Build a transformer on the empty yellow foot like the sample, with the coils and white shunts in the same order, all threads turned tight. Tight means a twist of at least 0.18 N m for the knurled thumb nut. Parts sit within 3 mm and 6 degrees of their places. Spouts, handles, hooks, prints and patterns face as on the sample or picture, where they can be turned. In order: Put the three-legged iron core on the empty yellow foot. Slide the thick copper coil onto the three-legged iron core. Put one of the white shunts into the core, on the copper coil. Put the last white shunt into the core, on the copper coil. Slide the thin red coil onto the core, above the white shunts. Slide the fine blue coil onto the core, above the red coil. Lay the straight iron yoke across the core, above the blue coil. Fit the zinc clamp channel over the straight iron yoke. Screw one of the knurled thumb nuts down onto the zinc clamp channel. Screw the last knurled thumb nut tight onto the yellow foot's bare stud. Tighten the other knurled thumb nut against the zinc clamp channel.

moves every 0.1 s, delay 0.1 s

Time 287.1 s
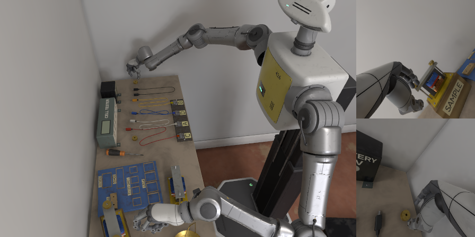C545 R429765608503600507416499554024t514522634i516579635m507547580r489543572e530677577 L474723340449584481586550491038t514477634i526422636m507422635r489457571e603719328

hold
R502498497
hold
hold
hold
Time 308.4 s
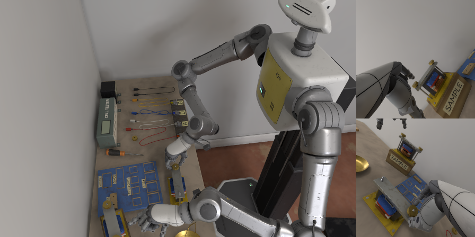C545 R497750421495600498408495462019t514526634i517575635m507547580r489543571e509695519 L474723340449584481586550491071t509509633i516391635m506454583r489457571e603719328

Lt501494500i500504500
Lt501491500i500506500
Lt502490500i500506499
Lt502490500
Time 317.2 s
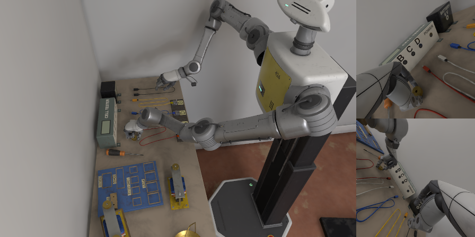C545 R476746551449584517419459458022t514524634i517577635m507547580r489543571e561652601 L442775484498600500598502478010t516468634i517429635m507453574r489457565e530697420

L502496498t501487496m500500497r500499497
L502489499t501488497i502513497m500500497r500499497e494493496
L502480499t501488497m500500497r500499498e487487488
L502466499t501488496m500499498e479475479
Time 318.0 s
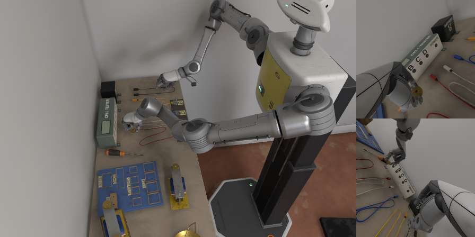C545 R476746551449584517419459458022t514524634i517577635m507547580r489543571e561652601 L442753483497600500598503478011t516467634i517429635m507452568r489453560e518680405

L513450482500503499500t501487496e488474464
L520463469500504499500t501487497e494485453
L526476458500505499500t501487497e501497445
L530486453500506499500t501487497e506500442
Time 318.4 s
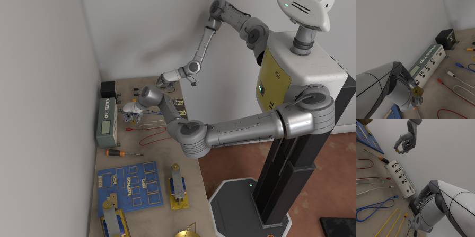C545 R476746551449584517419459458022t514524634i517577635m507547580r489543571e561652601 L448736475497600500597503475011t516468634i516429635m507452567r489453560e515674384

L531490452500507499500t501486496e509497443
L531493452500507499500t501486496e512495445
L531493452500506499500t501486496e516494446
L531495451499506499500t501487496e519493447
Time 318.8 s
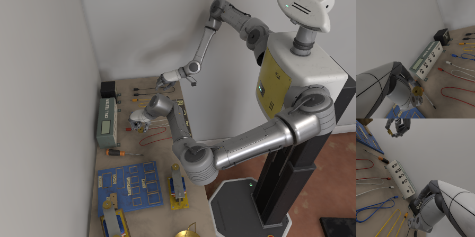C545 R476746551449584517419459458022t514524634i517577635m507547580r489543571e561652601 L460732455497600501594503466011t516468634i516429635m507452567r489453560e521673360

L531496451499507499500t501487496e522492449
L531498451500507499500t501487496e526493450
L531499451500506499500t501487496e529492452
L531501451500506499500t501487497e531490455
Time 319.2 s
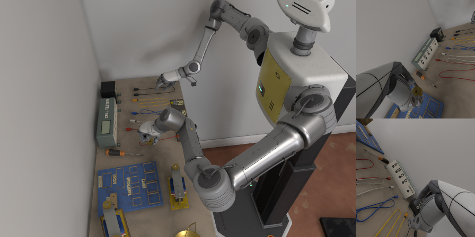C545 R476746551449584517419459458022t514524634i517577635m507547580r489543571e561652601 L472731435497600501590503457011t516468634i516429635m507452567r489453560e532670338

L531503451500506499500t501487497e534488456
L531504452500506499500t501487497
L531505452500507499500t501486496i502512497
L531506451500507499500t501486496
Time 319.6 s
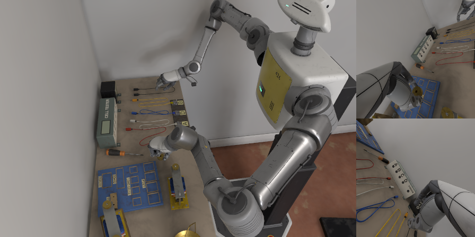C545 R476746551449584517419459458022t514524634i517577635m507547580r489543571e561652601 L485732415498600501586502450011t516468634i516429635m507452567r489453560e548665320

L531507452500506499500t501486496
L531508452500506499500t501487496
L529509455500506500500t501487496
L522512465500504500500t500487496
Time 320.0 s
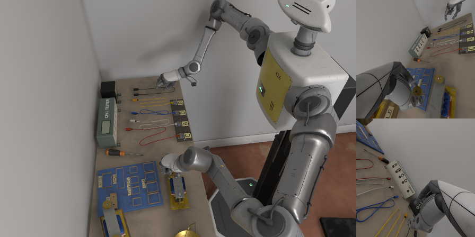C545 R476746551449584517419459458022t514524634i517577635m507547580r489543571e561652601 L497735395498600501581502442011t516467634i517429635m507452567r489453560e567659306

L514515479500502499500t500487496
L506513491t500487496e502498499
L501507497t500487496e498500501
L500503500t500487496
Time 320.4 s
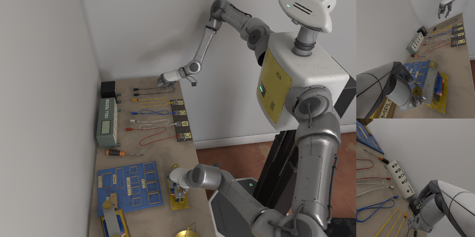C545 R476746551449584517419459458022t514524634i517577635m507547580r489543571e561652601 L502741387499600501579502439011t516467634i517429635m507452567r489453560e571658304

Lt500487496
L502500500t500487496
L502500500t500487496
L501501500t500487496
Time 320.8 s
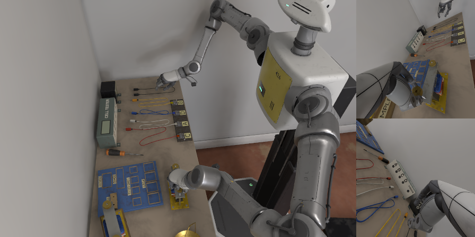C545 R476746551449584517419459458022t514524634i517577635m507547580r489543571e561652601 L502741387499600501579502439011t516467634i517429635m507452567r489453560e571659305

Lt500487496
Lt500487496
Lt500487496i502513496
Lt500487496
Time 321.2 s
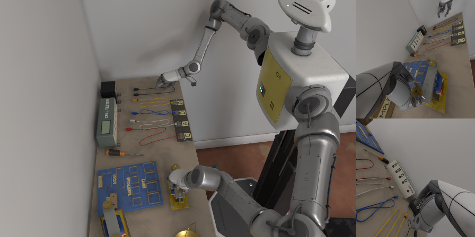C545 R476746551449584517419459458022t514524634i517577635m507547580r489543571e561652601 L502742387499600501579501439011t516467634i517429635m507452567r489453560e571660305

Lt500487496
Lt500487497
Lt500487497
Lt500487497
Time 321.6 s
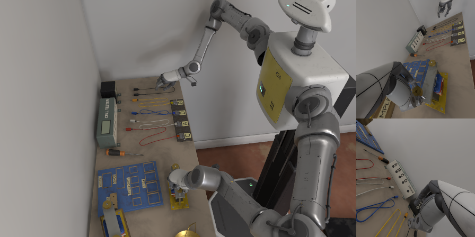C545 R476746551449584517419459458022t514524634i517577635m507547580r489543571e561652601 L502742387499600501580501439011t516468634i517430635m507452567r489453560e571660305

Lt500486496
Lt500486496
L501500500t500486496
Lt500486496
Lt500486496
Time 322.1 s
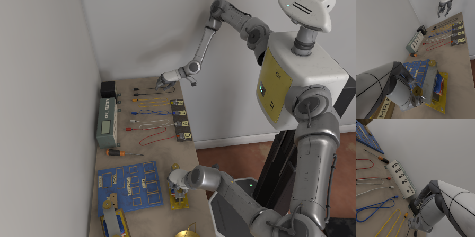C545 R476746551449584517419459458022t514524634i517577635m507547580r489543571e561652601 L502742388499600501580501439011t516468634i517430635m507452567r489453560e571660305

Lt500486496
Lt500486496i501512497
L501500500499501500500t500486496
L501503499498501500500t500486496
L501505499t500487496
L501505499t500487496
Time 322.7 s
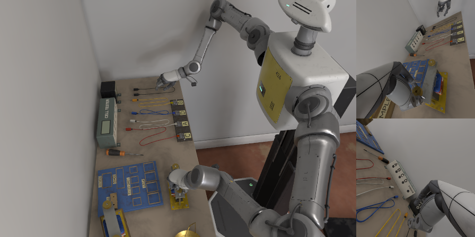C545 R476746551449584517419459458022t514524634i517577635m507547580r489543571e561652601 L502743387499600499579500439011t516468634i516429635m507452567r489453560e570660305

L501505500t500487496
L502505500t500487496
L502505500t500487496
L501505500t500487496
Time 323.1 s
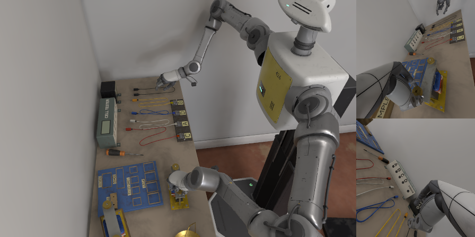C545 R476746551449584517419459458022t514524634i517577635m507547580r489543571e561652601 L502746387499600499579500439011t516467634i516429635m507452567r489453560e570662305

L501505500t500487496
L501505499t500487496
L501505499t500487496
L501505500t500487496i502513496
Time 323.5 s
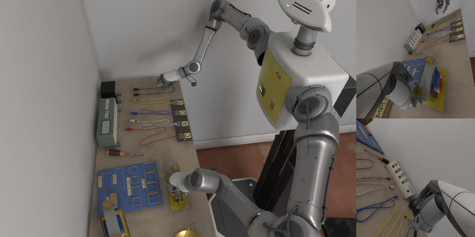C545 R476746551449584517419459458022t514524634i517577635m507547580r489543571e561652601 L502748387499600499579500439011t516467634i516429635m507452567r489453560e570664306

L501505500t500488496
L501504500t500487496
L501502500t500487497
Lt500486496i502511497
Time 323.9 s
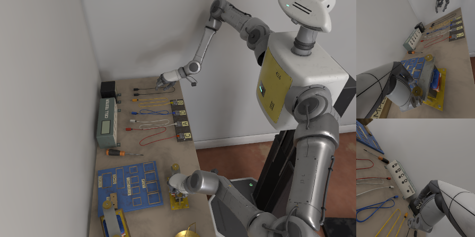C545 R476746551449584517419459458022t514524634i517577635m507547580r489543571e561652601 L502750387499600499579500439011t515468634i516430635m507452567r489453560e570666306

Lt500486496
Lt500486496
L501499500t500486496
Lt500486496
Lt500486496
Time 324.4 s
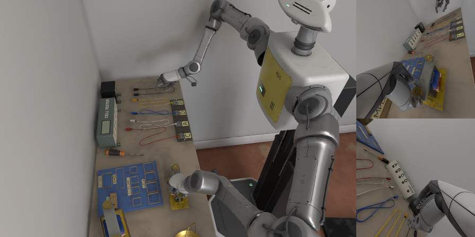C545 R476746551449584517419459458022t514524634i517577635m507547580r489543571e561652601 L502750387499600499579500439013t515469634i516429635m507452567r489453560e570666306

Lt500486496
Lt500486496
Lt500486496
Lt500486496
Lt500486496
Lt500488497i501509498
Lt500496499i500503499
Lt500501500i500499500
hold
Lt500501500
Li500499500
Lt500501500i500498500
Lt500501500
hold
L503499498502500502500i500501500
L507499496504500503500t500502500i500500501m500501505r500502504
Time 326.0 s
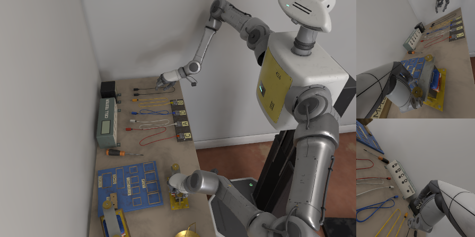C545 R476746551449584517419459458022t514524634i517577635m507547580r489543571e561652601 L502750387498600500579502439016t515472634i517427635m507452567r489453560e571666306

L514500499i500499500m500501506r500502505
L521500502501500501500m500500506r500501505
L523500497m500500504r500501504
L521500488i500505499r500501502
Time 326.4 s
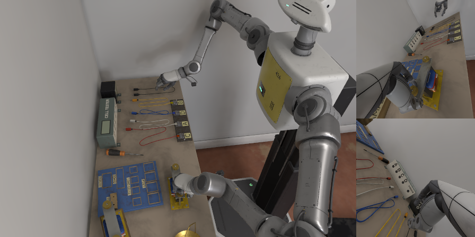C545 R476746551449584517419459458022t514524634i517577635m507547580r489543571e561652601 L508750387496600503579505439020t515473634i517421636m507452574r489455566e578668304

L512500480i500507499
L500500476
L487500480i499502500
L479500490
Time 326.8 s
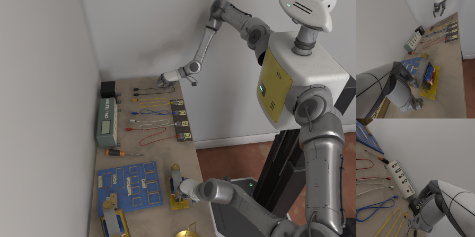C545 R477746551449584517419459458022t514524634i517577635m507547580r489543571e561652601 L509750380496600503579505439016t515473634i517430634m507453575r489456567e582663302

L479500504
L484500516i499495501
L495499523i499493501
L508498526i499492502
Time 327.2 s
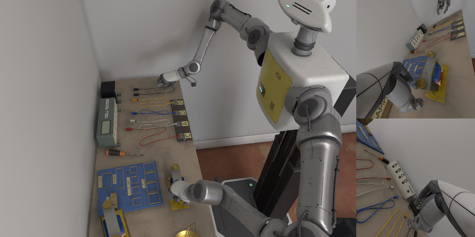C545 R476746550449584518419460458022t514524634i517577635m507547580r489543571e561652601 L502750383496600503579505439018t515473634i516425635m507453575r489456567e576665304

L519499517i500498500
L525499506i501502500
L522500492
L516500481i501506499e515488493
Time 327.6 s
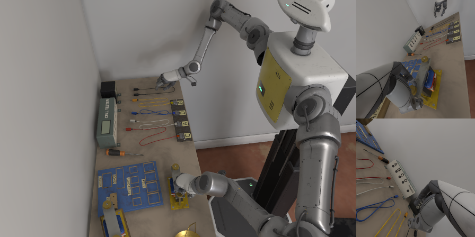C545 R477746551449584517419459458022t514524634i517577635m507547580r489543571e561652601 L510750387496600503579505439020t515474634i516421636m507453575r489456567e580668303

L503500477i501506499e509485494
L490500478i499505499e500487497
L481500488e490493501
L478500499e482498505
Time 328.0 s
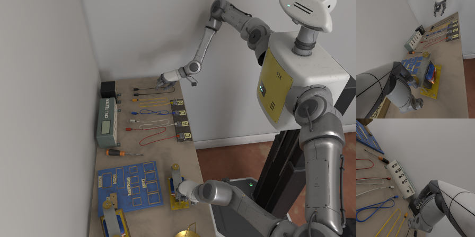C545 R477746551449584517419459458022t514524634i517577635m507547580r489543571e561652601 L508750379496600503579505439016t515474634i517431634m507453575r489456567e581663302

L482499512i499496501
L490499521i499493502
L503499524i499492502
L516499524i500495501
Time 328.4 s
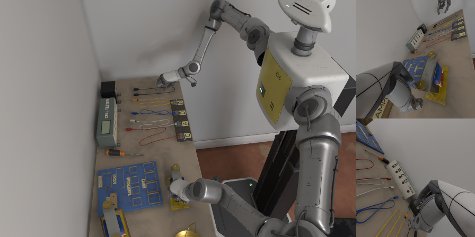C545 R476746550449584518419460458022t514524634i517577635m507547580r489543571e561652601 L502750384496600503579505439020t515473634i515422636m507453575r489456567e575666304

L523499511
L525500498i501503499
L518500485i501505499
L508500477i501506499
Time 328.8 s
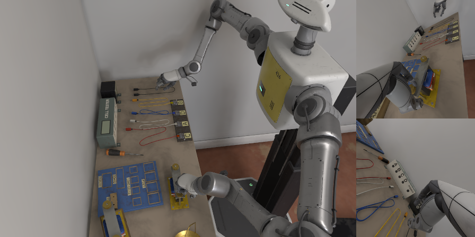C545 R477746551449584517419459458022t514524634i517577635m507547580r489543571e561652601 L511750386496600503579505439020t515474634i517422636m507453575r489456567e581667303

L494500477i500505499
L483500483
L479500497i499499500
L480499508
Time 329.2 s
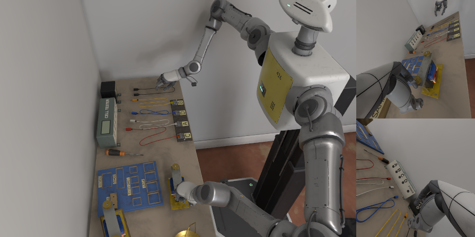C545 R476746551449584517419460458022t514524634i517577635m507547580r489543571e561652601 L506750379496600503579505439015t515474634i517431634m507453575r489456567e580663302

L488499518i499494501
L497499524i499491502
L501498524i499492502
L501499516i500499501
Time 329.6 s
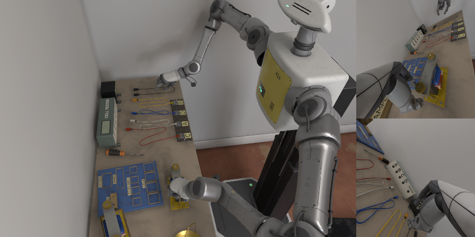C545 R476746551449584518419460458022t514524634i517577635m507547580r489543571e561652601 L502750386496600503579505439019t515473634i516423635m507453575r489456567e574667305

L499499506i500501500e492500503
Lm500500502r500500502
Li501502499r500500503
Lm500500502
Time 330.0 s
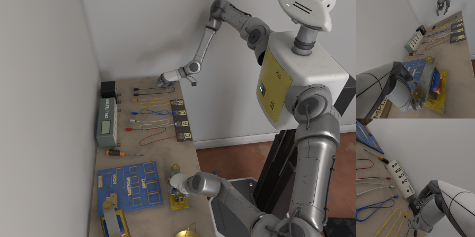C545 R476746551449584517419459458022t514524634i517577635m507547580r489543571e561652601 L502750388496600503579505439019t515474634i516424635m507453577r489456569e573667306

Li500501500m500500502
L504499498
L507499497
L514499499m500500501r500500501
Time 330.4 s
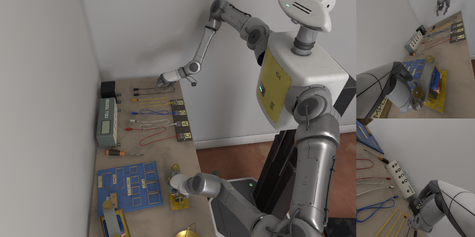C545 R476746551449584517419459458022t514524634i517577635m507547580r489543571e561652601 L503750387496600503579505439019t515474634i516424635m507453578r489456570e574667305

L520499502m500500501
L522499497
L521500489i501505499
L519500489i500507499
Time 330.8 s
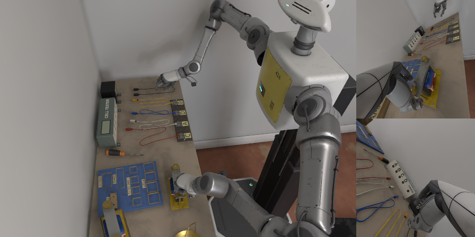C545 R476746551449584517419459458022t514524634i517577635m507547580r489543571e561652601 L510750386496600503579505438021t515474634i517420636m507453579r489456571e580667303

L513500494i500508499
L498500508i500503499
L482500518i500499500m500500501
L472499513
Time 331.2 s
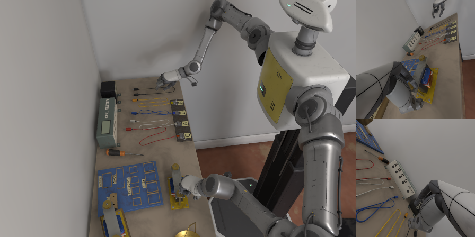C545 R477746551449584518419459458022t514524634i517577635m507547580r489543571e561652601 L510750388496600503579505439017t515474634i517427635m507453580r489456571e578669304

L471499499
L481499493
hold
hold
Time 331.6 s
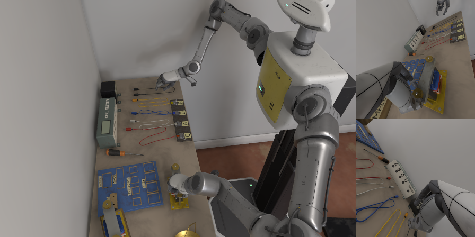C545 R476746551449584517419459458022t514524634i517577635m507547580r489543571e561652601 L501750388497600503579504439018t515474634i517425635m507453580r489456571e573668306

hold
Lt500502500i500498500
Lt500503500i500497500
hold
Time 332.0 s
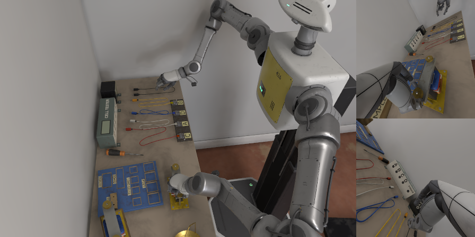C545 R476746551449584517419459458022t514524634i517577635m507547580r489543571e561652601 L502750388496600503579505439021t514475634i517424635m507453580r489456571e573668306

hold
L502498499t500501500
L501494499
L501489500
L501485500e497487498
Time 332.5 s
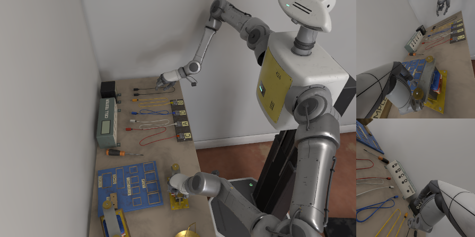C545 R476746551449584517419459458022t514524634i517577635m507547580r489543571e561652601 L502748388496600503579505439023t514477634i517422635m507453580r489456571e573666305

L502483500e497485498
L501485499e498487498
L501491499e499494499
L501495499e499498500
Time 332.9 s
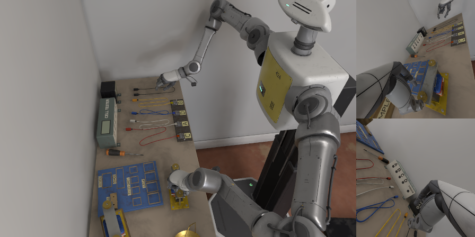C545 R476746551449584517419459458022t514524634i517577635m507547580r489543571e561652601 L502742388496600503579505439023t514477634i517422635m507453580r489456571e573661304

Le498497500
hold
hold
Li500499500
